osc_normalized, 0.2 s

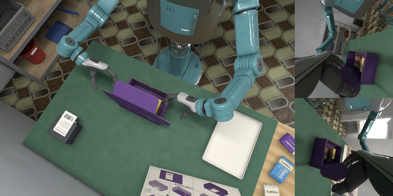R 605 -171 1059, 61 38 -70, -55 84 -1, 68, tips 15 5 125, 21 88 125, 4 88 125. L 583 167 1046, 41 -32 -85, 42 90 -14, 71, tips 15 -4 125, 21 -90 125, 4 -90 125. Base. Camera 790 201 1847, -25 -20 -95, -41 91 -8

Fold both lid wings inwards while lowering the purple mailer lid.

[0.000, 0.000, 0.000, 0.000, 0.000, 0.000, -0.42, 0.000, 0.000, 0.000, 0.000, 0.000, 0.000, 0.000, 0.000, 0.000, 0.086, -0.007, 0.032, -0.010, -0.185, -0.119, -0.49, 0.000, 0.000, 0.000, 0.000, 0.000, 0.000, 0.000, 0.000, 0.000, 0.000, 0.000, 0.000]
